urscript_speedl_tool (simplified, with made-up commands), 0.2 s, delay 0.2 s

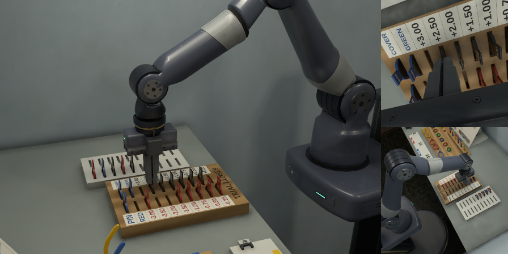R -88 546 930, 0 100 -1, 95 1 32, 2. Camera 609, 0 41 91, 100 0 0

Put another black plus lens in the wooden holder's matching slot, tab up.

speedl(in_tool([0.000, 0.000, 0.000, 0.00, 0.00, 0.00]), a=5)
rq_move(225)
